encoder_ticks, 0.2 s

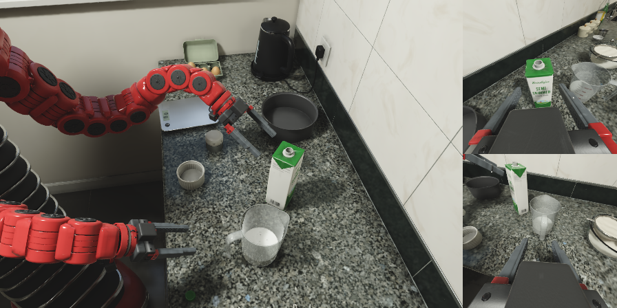R joints -14 6 -18 26 2 -27 -44, 592 213 173, 45 69 -57, 83 -55 0, 50. L joints 55 10 4 24 50 -28 -39, 595 545 219, 85 5 -52, 6 -100 0, 80. Torso joints 869. Camera 879 -21 891, -37 54 -75, 81 58 1
1892,2116,1844,2342,2065,1745,1543,50,2678,2158,2093,2325,2622,1735,1606,80,869

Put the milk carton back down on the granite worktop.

done
